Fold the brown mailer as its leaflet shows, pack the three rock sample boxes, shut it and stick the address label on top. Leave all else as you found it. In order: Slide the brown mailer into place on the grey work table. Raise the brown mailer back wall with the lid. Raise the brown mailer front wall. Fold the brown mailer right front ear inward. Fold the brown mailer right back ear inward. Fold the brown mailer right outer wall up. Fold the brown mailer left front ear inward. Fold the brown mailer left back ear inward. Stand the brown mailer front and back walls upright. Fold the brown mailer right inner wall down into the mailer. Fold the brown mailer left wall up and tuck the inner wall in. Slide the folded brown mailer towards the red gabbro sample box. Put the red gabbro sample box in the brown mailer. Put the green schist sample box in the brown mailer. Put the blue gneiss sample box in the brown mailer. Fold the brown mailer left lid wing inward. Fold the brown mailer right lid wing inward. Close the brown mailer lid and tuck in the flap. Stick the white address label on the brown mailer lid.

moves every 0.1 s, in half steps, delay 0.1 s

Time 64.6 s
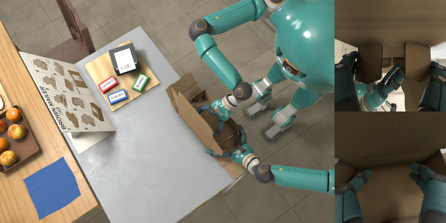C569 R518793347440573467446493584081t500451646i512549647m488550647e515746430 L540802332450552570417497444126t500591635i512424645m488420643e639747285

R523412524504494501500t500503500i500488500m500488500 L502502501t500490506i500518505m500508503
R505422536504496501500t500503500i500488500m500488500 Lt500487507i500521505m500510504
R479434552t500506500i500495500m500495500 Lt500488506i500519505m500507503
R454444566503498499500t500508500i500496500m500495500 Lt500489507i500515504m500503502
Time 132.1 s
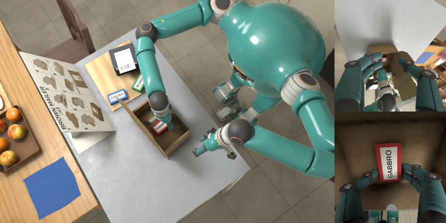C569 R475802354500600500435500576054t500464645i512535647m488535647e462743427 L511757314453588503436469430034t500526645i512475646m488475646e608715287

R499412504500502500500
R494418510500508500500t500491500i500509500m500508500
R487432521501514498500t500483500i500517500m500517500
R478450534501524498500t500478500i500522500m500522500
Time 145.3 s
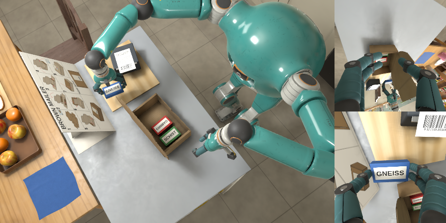C569 R419780387500600500592500539079t500451645i512548647m488548647e457732450 L511757313453588503436469430034t500526645i512475646m488475646e608715287

R500486500
hold
hold
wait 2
R546500493500492500500
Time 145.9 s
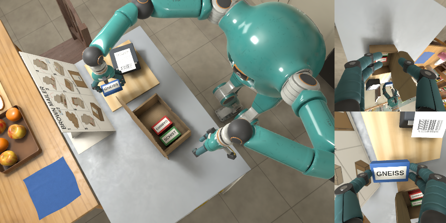C569 R419777387500600500592500539079t500451645i512548647m488548647e458730450 L511757314453588503436469430034t500526645i512475646m488475646e608715287

R590498484500484500500
R604496477500482500500
R600496467500482500500
R591498450500482500500
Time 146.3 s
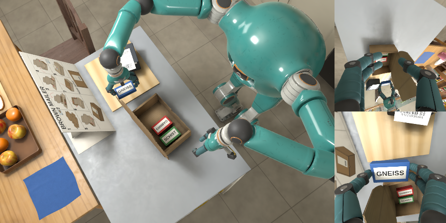C569 R437776383500600500587500549079t500451645i512548647m488548647e458729454 L512757314453588503436469430034t500526645i512475646m488475646e608715287

R584498436501480498500
R575502431501482498500
R564510431501484498500
R548524444498488499500
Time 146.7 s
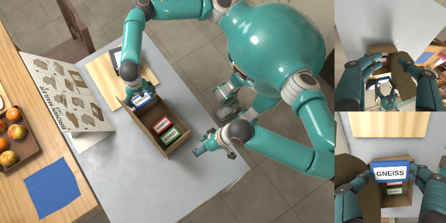C569 R454777369500600501580500560079t500451645i512548647m488548647e459728445 L512757313453588503436469430034t500526645i512475646m488475646e608715287

R535538460498490499500e506508468
R520552478e502514479
R509560488e497526492
R501564498
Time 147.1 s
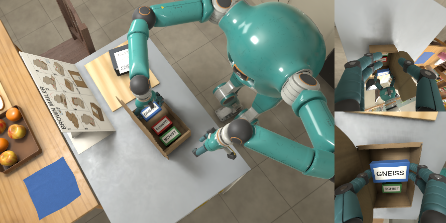C569 R461786361500600500576500565079t500451645i512548647m488548647e460731436 L512757314453588503436469430034t500526645i512475646m488475646e608715287

R500560500
R500550500
R500542500
R500534500
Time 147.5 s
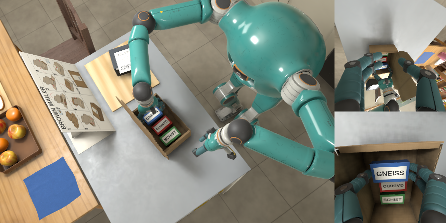C569 R461799361500600500576500565079t500451645i512548647m488548647e459737436 L511757314453588503436469430034t500526645i512475646m488475646e608715287

R500526500
R500514500
hold
hold
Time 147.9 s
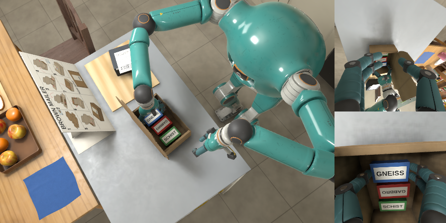C569 R461803361500600500576500565081t500451645i512549646m488549646e459740436 L512757314453588503436469430034t500526645i512475646m488475646e608715287

R500502500t500509500i500493500m500493500
Rt500503500i500498500m500498500
Rt500499500i500501500m500501500
Rt500498500i500502500m500502500
Rt500497500i500503500m500503500
Ri500503500m500503500
Rt500498500i500502500m500502500
hold
R500494500
R500466500
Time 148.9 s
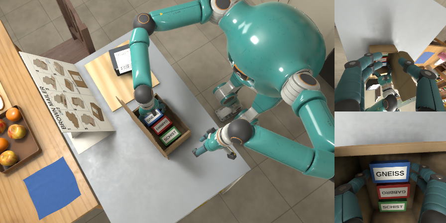C569 R461804361500600500576500565088t500447645i512552646m488552646e459740436 L512757314453588503436469430034t500526645i512475646m488475646e608715287

R500436500
R500420500
R500418500
R500414500
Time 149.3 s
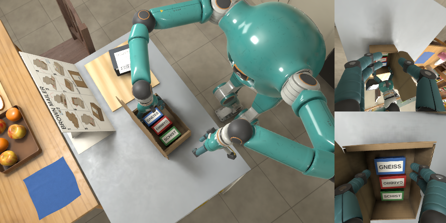C569 R461792361500600500576500565088t500447645i512552646m488552646e460735436 L512757314453588503436469430034t500526645i512475646m488475646e608715287

R500420500
R500450500
R502484501
hold
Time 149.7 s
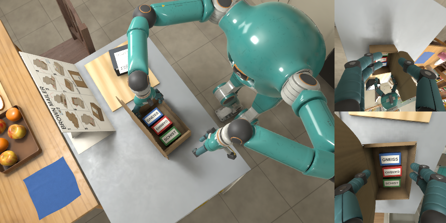C569 R461776361500600500576500565088t500447645i512552646m488552646e461728436 L512757314453588503436469430034t500526645i512475646m488475646e608715287

hold
B499500500
B490499500
B476497500
B466496500
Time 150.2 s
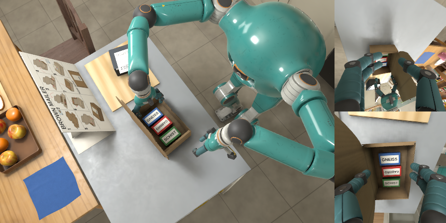C569 R462777362501600500576500565088t500447645i512552646m488552646e463728436 L512758314454588504436469429034t500526645i512475646m488475646e610715288

B467496500
B479498500
R493504495
hold
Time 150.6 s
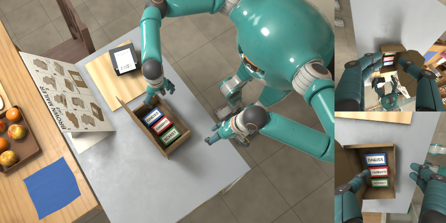C569 R473775371500600499576501565088t500447645i512552646m488552646e472728445 L523756324453588503436468430034t500526645i512475646m488475646e620715296

hold
hold
hold
hold
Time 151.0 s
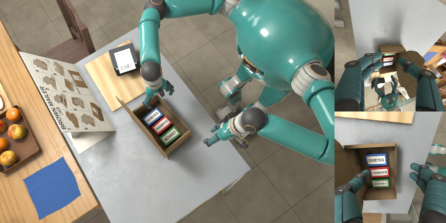C569 R472776370500600500576500565088t500447645i512552646m488552646e472728444 L522757322453588503436469430034t500526645i512475646m488475646e619715296

hold
R483468500481498493500t500510500i500491500m500491500 L472502484510502506500
R467434502462494487500t500514500i500488500m500488500 L445504470519504512500
R458422503457494485500i500488500m500488500 L433504463522504515500
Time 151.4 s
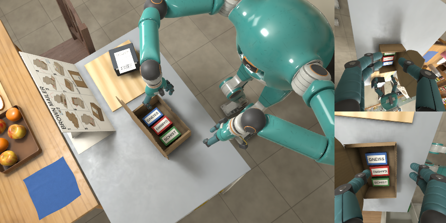C569 R471773370502600495576502565084t500449645i512550646m488550646e471727447 L520757321452587506436470429034t500526645i512475646m488475646e619716296

R459426501457494485500t500506500i500488500m500488500 L433504463522504515500
R460426499457494485500i500488500m500488500 L436504461522504515500
R460426499457494485500t500505500i500488500m500488500 L436504461522504515500
R457430496459494484500t500511500i500494500m500494500 L438504462520504514500e461518495
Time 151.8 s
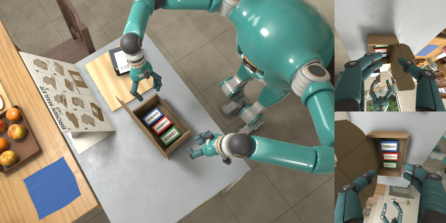C569 R462756369514592463573515566058t500460645i512535647m488535647e469728460 L505758313443579522437475427034t500526645i512475646m488475646e612720294

R452436490465494486500t500512500i500495500m500495500 L442504466519502512500e460516497
R449446477473496491500t500501500i500498500m500498500 L448504468513502510500e460514499
R447454466481498494500t500503499i500493499m500493499 L456502470510502508500
R452468464489500496500t500502500i500499500m500499500 L468502477
